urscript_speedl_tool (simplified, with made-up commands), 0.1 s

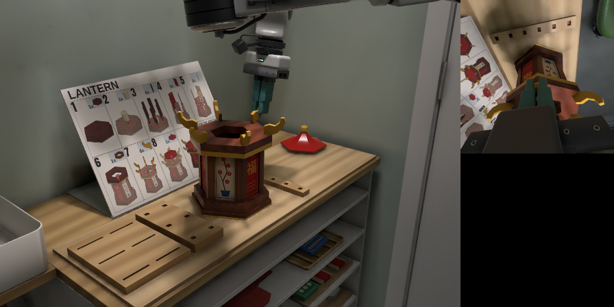R 68 319 1058, -14 98 -15, 75 0 -67, 7. Base. Camera 527, 0 38 93, 100 1 0

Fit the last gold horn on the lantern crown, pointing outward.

speedl(in_tool([0.009, 0.008, 0.016, 0.00, 0.00, 0.00]), a=5)
rq_move(254)
set_base([0.000, 0.000, 0.00])
